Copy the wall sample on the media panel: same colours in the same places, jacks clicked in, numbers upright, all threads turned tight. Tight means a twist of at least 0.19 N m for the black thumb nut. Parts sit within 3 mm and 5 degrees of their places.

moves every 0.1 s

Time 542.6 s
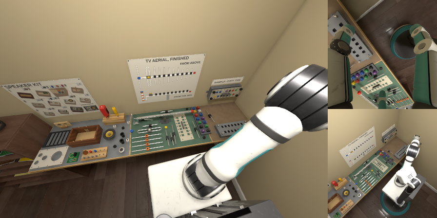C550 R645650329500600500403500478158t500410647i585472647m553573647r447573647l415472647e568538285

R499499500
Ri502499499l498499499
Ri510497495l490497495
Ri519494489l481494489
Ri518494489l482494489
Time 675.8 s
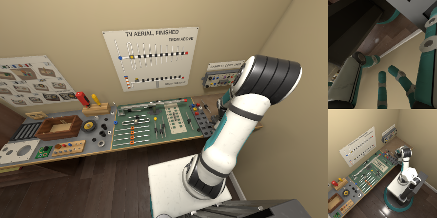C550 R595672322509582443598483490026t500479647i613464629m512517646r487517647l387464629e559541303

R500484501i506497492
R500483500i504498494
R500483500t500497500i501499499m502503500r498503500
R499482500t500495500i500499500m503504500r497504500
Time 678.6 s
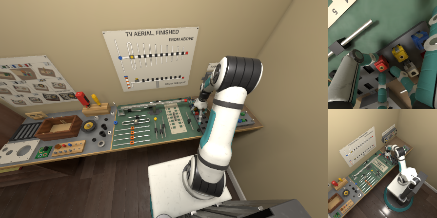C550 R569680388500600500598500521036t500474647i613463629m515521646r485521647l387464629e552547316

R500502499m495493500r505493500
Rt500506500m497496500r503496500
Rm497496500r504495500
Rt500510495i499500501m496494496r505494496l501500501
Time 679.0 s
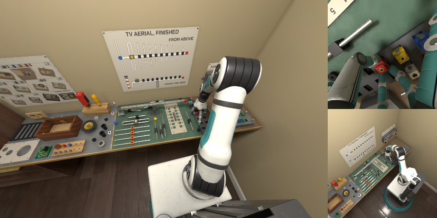C550 R569681388500600500598500521026t500479648i613463629m512517647r488517648l387464629e552547317

Rt500524484i495502505m487482487r513482486l505501505
Rt500535472i494502505m481474477r519473476l506502505
R500498499t500533474i494502505m483475479r517474478l506502505
R500491499t500534472i494502505m484473477r515472477l506502505
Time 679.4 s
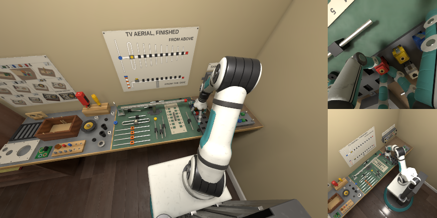C550 R569680388500600500598500521020t500482645i607465634m509516645r492516646l393465634e552547317

R501481499t500535470i494502505m484470475r516470475l506502505
R504468498t500536469i494502505m483470474r516469474l506502505
R510462497500499500500i494502504m484469474l506502504
R527470494500489500500i495502504l505501503
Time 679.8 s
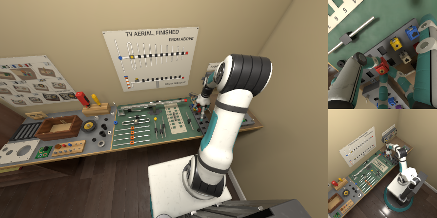C550 R573667387500600500597500523020t500482645i600468640m509516645r492516646l400468640e551543310

R544484491500478500500
R553494490500473500500i496501502r515468473l504501502
R554499490500473500500i500499500m485469474l504502502
R554500489500474499500
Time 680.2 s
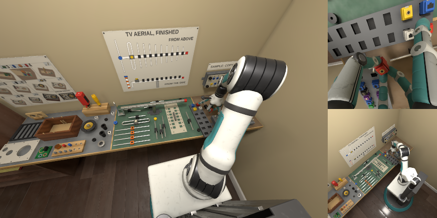C550 R595665383499600500581501559020t500482645i596469643m509516645r492516645l405469642e558543308

R554499489500474499500m485468474l504502502
R554499489500474499500r514468474l505501502
R553499488500474499500
R553499489500474499500
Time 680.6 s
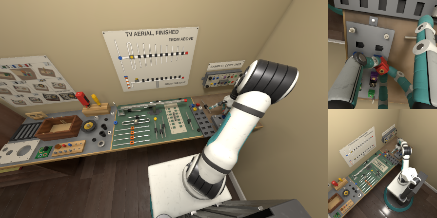C550 R616665379500600500557500582020t500482645i599467641m509516645r491516645l410470644e567547309

R553499489500475500500
R553499489500475500500m486468475r513468474l501501501
R553499489500474499500
R553499489500474499500
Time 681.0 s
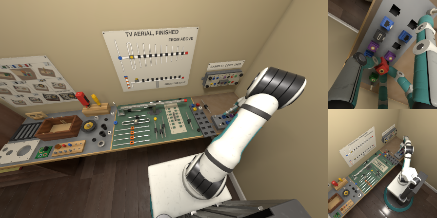C550 R642665374499600500517500599020t500482645i599467641m509516645r491516645l411471645e578553310

R552500489500475499500
R547503490500477499500m487468475r513468475
R539506491500480499500
R522511494500488500500
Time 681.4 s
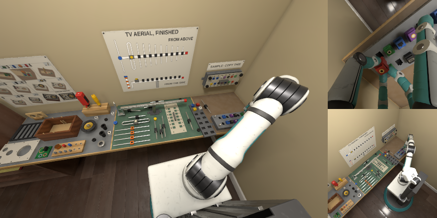C550 R661667370499600500485500599020t500482645i599467641m509516645r491516645l411471645e589561311

R507514498m488468475r512468475
R499509500
hold
hold
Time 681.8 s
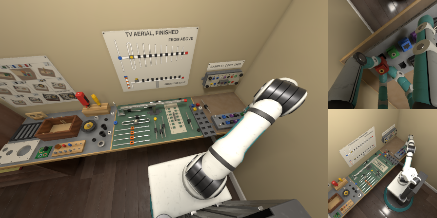C550 R661671370499600499484500599020t500482645i599467641m509515645r491515645l411471645e591564311

Rm489468476r511467476
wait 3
R499498498
Rt500537468m490468476r510467476
hold
hold
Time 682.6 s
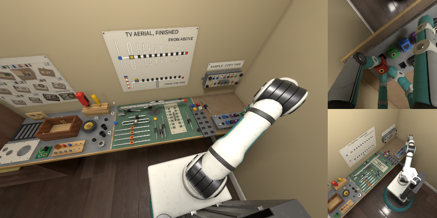C550 R661670370499600500484500599020t500481645i599467641m509515645r491515645l411471645e591563311

R498504499500500499500
R498508499500500498500
R498508499r509467476
R499507499
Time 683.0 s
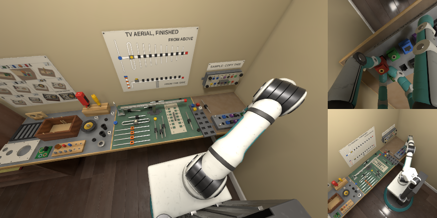C550 R661673370501600499484501599020t500481645i599467641m509515645r491515645l411471645e591564312

R500509499m491468477r508467477
R500512499
R499515499
R499517499
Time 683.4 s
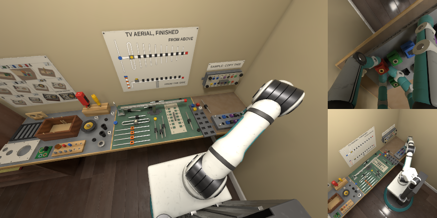C550 R661677370501600500484501599020t500481645i599467641m509515645r491515645l411471645e592566313

R499513499
R499511499m481472475r519472474
hold
hold
R499506499
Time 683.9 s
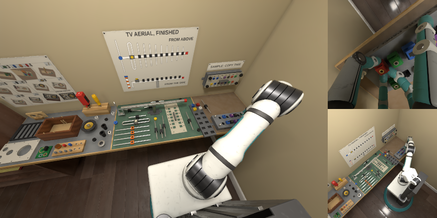C550 R662678371502600500484501599019t500482645i599467641m508516644r492516645l411471645e593566314

R499502499t500529479m486477483r514477483
R499501499t500511494m495491495r505491495
R499500499t500499500m501500500r499500500
hold
R499500499m501500500r499500500
R499499499t500500499m501500500r499500500
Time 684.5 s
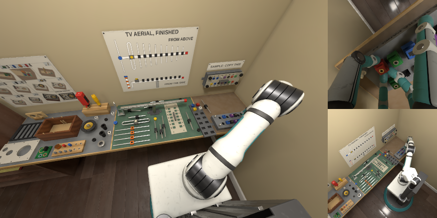C550 R661678370501600499484501599023t500479645i599467641m508517645r491517645l411471645e592566313

R499497499t500498500m502502500r498502500
R499491499
R497482499500501500500t500499499m502502499
R489474502500505500500m501501500
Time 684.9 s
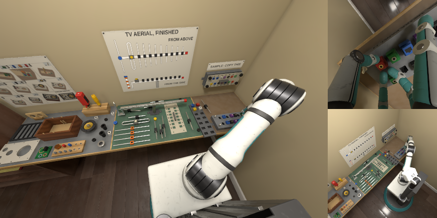C550 R660673370501600499485501599028t500477645i599467641m510519644r490519645l411471645e591564312

R479472505501509500500t500499501i506498495m503501501r497502501l489496494
R466481510501515500500t500498502i509497493m504501502r496502501l485495491
R454493513500521500500i507498494l482494488
R449499514500523500500t500498501i506499495m503501501l488496491
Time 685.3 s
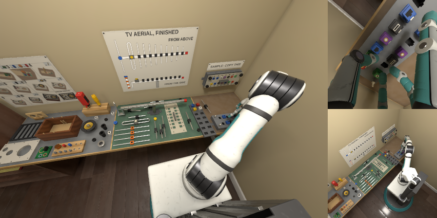C550 R644667375501600500511500599033t500475646i604466637m514520646r486520646l396466636e582556311

R449499514500523500500i508498493l490497492
R450499514500523501500i510497492r499500500
R449499515500523501500i509497492m501501500l496499496
R449500515501523501500l498499498
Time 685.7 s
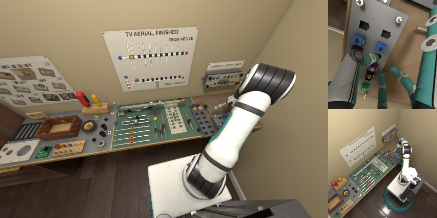C550 R622667382501600499544500590035t500474647i612464630m515521646r485521646l389464630e572551312

R449500514501524500500
R450502514500524500500
R450504514500523501500
R450505514501523501500
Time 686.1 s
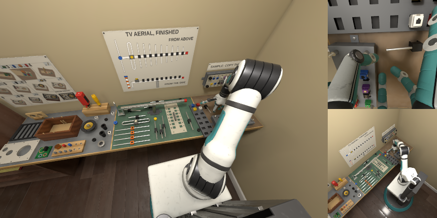C550 R601669389501600499572500569035t500474647i613463629m515521646r485521646l387463629e563548314

R450505514501523501500
R450505514500523500500
R451505514500523500500
R454505513501522501500
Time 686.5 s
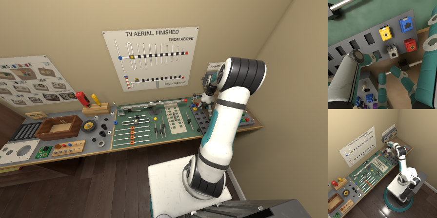C550 R579671395501600499592499540035t500474647i613463629m515521646r485521646l388463629e555548317

R458504511501520501500
R469502508500514501500
R480501506500509501500
R491500502501505500500
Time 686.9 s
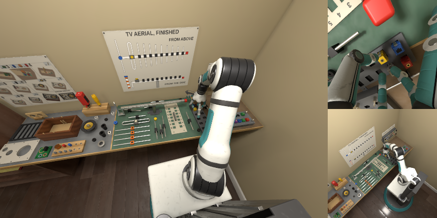C550 R567673399500600499598500522035t500474647i613463629m515521646r485521646l388463629e550549319

hold
hold
hold
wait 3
R501500500
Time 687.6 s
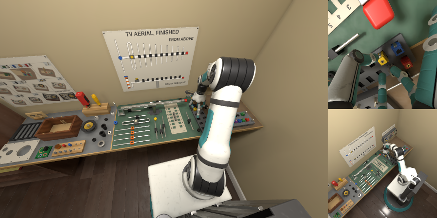C550 R567673399501600500598499521035t500474647i613463629m515521646r485521646l388463629e550549319

hold
R501499499
hold
hold
R501507499
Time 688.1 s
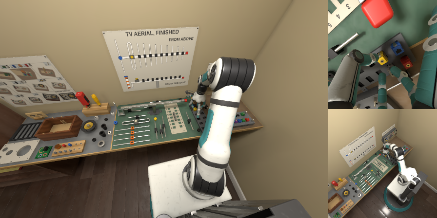C550 R567673399501600500598499521035t500474647i613463629m515521646r485521646l388463629e550549319

R501515499500499501500
R501518499
R501516499t500502500m499499500r500499500
R500509499t500505500m497496500r502497500
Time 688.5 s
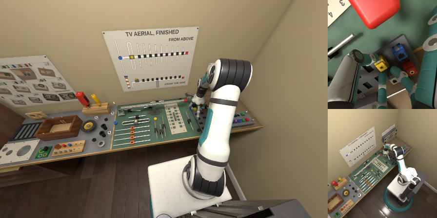C550 R568680399500600500597500522035t500475647i613463629m515521646r485520646l388463629e551552323

Rt500505500m495493500r505494500
Rt500505500r506493500
Rt500505500r503496500
Rt500509496i499500501m496495497r503495497
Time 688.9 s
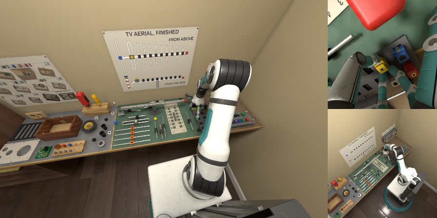C550 R568681399500600500598500522025t500478648i613463629m512516647r489516647l388463629e551552323

Rt500524484i496501504m488483488r511484488l504501504
Rt500535472i494502505m482474478r518475478l506502505
R500498499i494502505m483474478r517474478l506502505
R500490499t500533472i494502505m484472476r515472477l506502505
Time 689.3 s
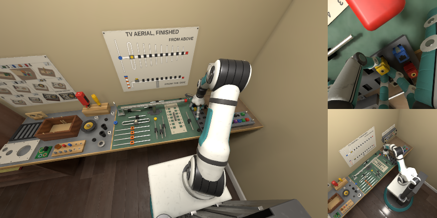C550 R568681399500600500598500522019t500482645i609465633m507517645r494517645l392465633e551552323

R501480499t500535470i494502505m487469475r512470476l506502505
R504468496500501500500i494502505r512469476l506502504
R509461492500506500500t500536469i494502504r511469476l506502504
R523470481500522500500i495502503m488469475r510469477l506502504
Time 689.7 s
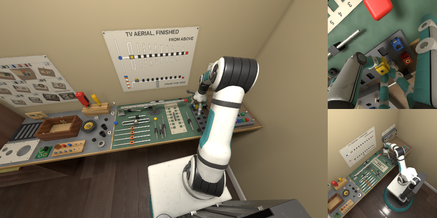C550 R569668397500600500598500519019t500482645i601467639m506516645r495516644l400467639e551547316

R536485471499538500500m488468475l506502504
R543495465499544500500i495502503m489468475l507502504
R544499464500545500500i494502503m489468476r509469477l506502503
R544500464500544500500
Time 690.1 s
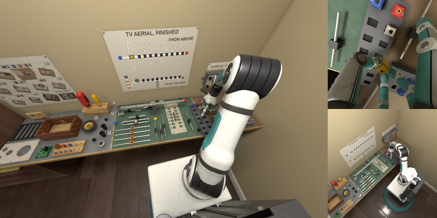C550 R586665384499600500591501458018t500482645i595469642m506516645r494516644l407469643e555542307

R543499465500544500500i496501502m490468476r508468478l504502502
R543499465499544499500i496501502
R543500464499543499500
R540502468500539499500m491468476r506468478
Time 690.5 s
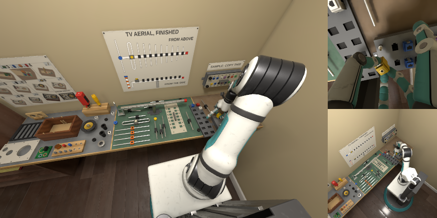C550 R603665371499600500553500415018t500482645i591470644m507516645r494516644l410471645e561541301

R533506473500533500500
R519512483500520500500m492468477r505468479
R506515494
R500510499
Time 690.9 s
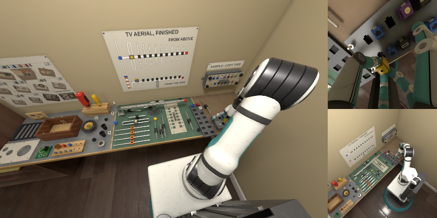C550 R614670361499600501515501401018t500482645i590471645m507515645r494515644l410471645e565542300

R499503500t500537468m493468477r504468479
hold
Rm494468478
hold
Rm495468478r503468480
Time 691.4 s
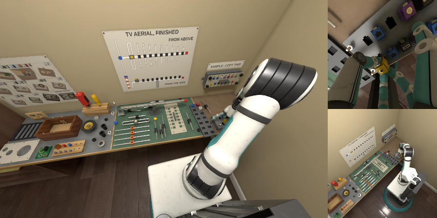C550 R614671362500600500516500401018t500481645i590471645m507515644r493515644l410471645e566542301

R500502500500501501500
R500506500500501504500m496467478r502468480
R500508500501501505500
R500508500m497468479
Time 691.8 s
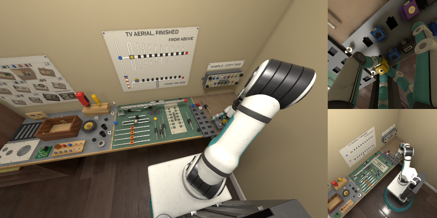C550 R614673362495600501515502401018t500481645i590471645m507515644r493514644l410471645e568543302

R499508499
R499510499t500538467m497468479r501469481
R499514499
R500518500m498468480r500468481
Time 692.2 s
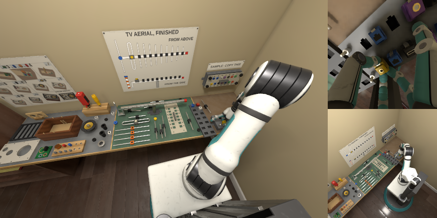C550 R614677362495600501515502401018t500481645i590471645m507514644r493514644l410471645e570545304

R500515500
R500512500t500537469m483472476r517473476
hold
hold
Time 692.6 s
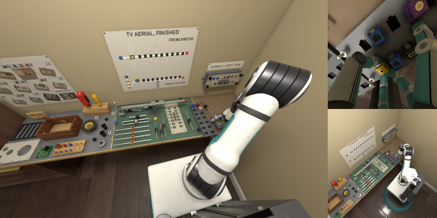C550 R615679363496600503515503401018t500481645i590471645m506515644r494515644l410471645e571545305

hold
R500506500
R500502500t500529479m488478484r512478484
R500501500t500511494m495492495r504492495
R500500500499500501500t500499500i499500500m500499500r500499500
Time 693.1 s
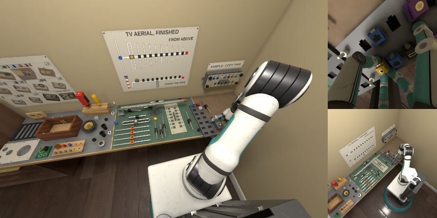C550 R614678362496600502515502401019t500481645i590471645m506516644r494516644l410471645e570545305

Ri500501500m500500499r500501500
R500500500i500501500m500500499
R500499500t500500499i500500501m500500499r500500499
R500498500t500498499m501501499r499501499
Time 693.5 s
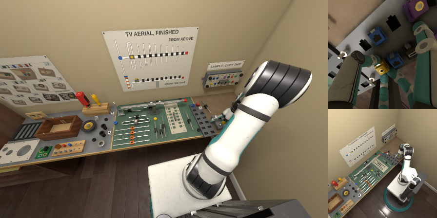C550 R614678362495600501515502401024t500479645i591471645m507518644r493518645l410471645e570545304

R500491500
R500482500500499500500i500500499
R497476501500496500500t500501500i499500500m501500500r499500500
R494476504500490500500t500500501i508497495m503502501r497502501l491497495
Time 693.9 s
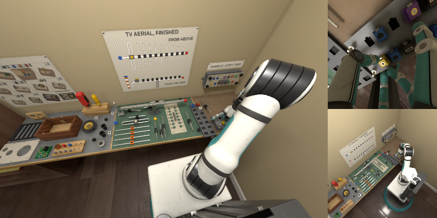C550 R614670363495600501519502402026t500478645i590471645m508518644r492518644l410471645e567543302

R489483509501473500500t500498501i513496492m505502502r495502502l487496492
R485492514501456500500t500497501i515495491m505502502r495502502l487496492
R482497517502448500500t500497501i514495490m504501502r496502502l487496491
R480499518502447500500i511496491m503501501r497501501l490497493
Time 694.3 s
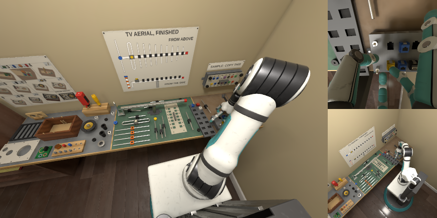C550 R607667369495600500575504434033t500475646i608465634m514520646r487520646l395466635e564542302

R480500517502446499500t500499501i506498495m502501501l492497494
R480500517502446499500l495498495
R480499518502447500500i504499496
R480499518502447500500
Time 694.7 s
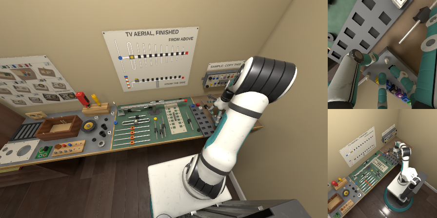C550 R598667377497600499600503508035t500474647i612464630m515521646r485521646l391465632e561543306

R480499518503446500500l496499496
R480500517503446500500l496499496
R481500517502447500500
R481500518502447500500l496498496
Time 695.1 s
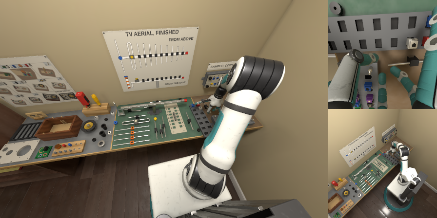C550 R590667385497600500563502578035t500474647i613463629m515521646r485521646l391465632e558544310

R480502518502446500500l496498496
R480503517501446500500
R480503517501446499500
R481503518501446500500
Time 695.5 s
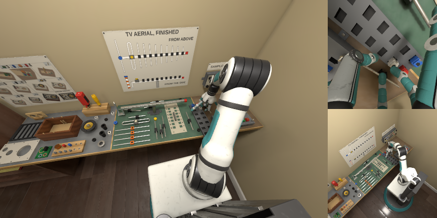C550 R581669393498600500487500599035t500474647i613463629m515521646r485521646l389464631e556547314

R481504518501447500500
R481504518501447500500
R480504517501446500500
R480503517501446500500
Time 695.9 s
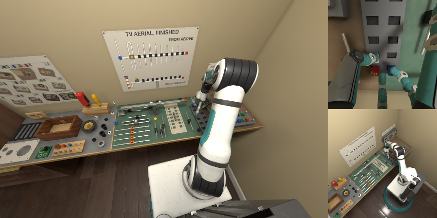C550 R573671401499600499419500559035t500474647i613463629m515521646r485521646l389464630e553550320

R480503517501446500500
R481503517501448500500
R484503515501455500500
R487502512501464500500
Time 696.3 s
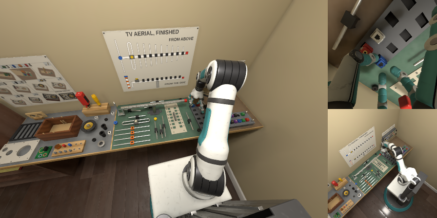C550 R566673408500600499400500497035t500474647i613463629m515521646r485521646l389464630e550553325

R493501506501479500500
R498499501
hold
hold
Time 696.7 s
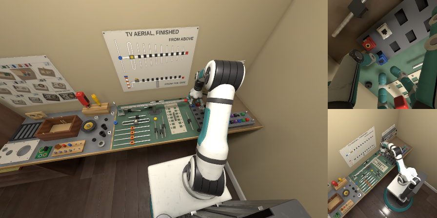C550 R564673410500600500402500478035t500474647i613463629m515521646r485521646l389464630e549554326

R500507499
R500515499500501500500
R500518499
R501515499t500502500m499499500r501499500l499500499
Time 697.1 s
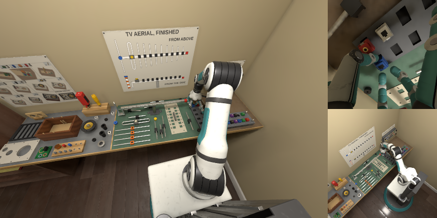C550 R564679410500600499402500479035t500474647i613463629m515521646r485521646l389464630e550556328

R501508499t500505500m497496500r503496500
R500502499t500508500m495493500r505494500
Rt500505500m497496500r503496500
R500499499t500503500m497495500r503496500
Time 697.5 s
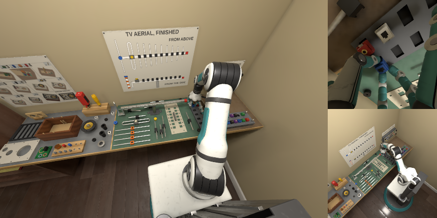C550 R564681410500600500402500479026t500479647i613463629m512517647r488517647l390464632e550557329

Rt500509495i499500501m496493496r504494496
Rt500524485i496501504m487482487r512483488l501500500
Rt500535472i494502505m481473476r518474477l503501503
R500498499t500535472i494502505l506502505
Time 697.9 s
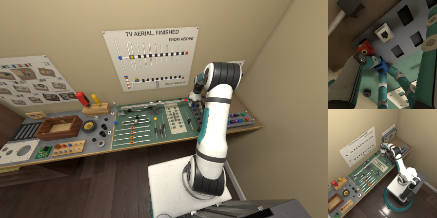C550 R564681410500600500402500479021t500482646i609465633m509516646r490515645l393465635e550557329

R500490499t500536471i494502505m482471475r518473477l505502504
R501480499t500537469i494502505m482469473r518472475l505502504
R504468497501501500500i494502505r518471475l505502503
R509461493501505500500t500537468i494502504m482468472l504501503
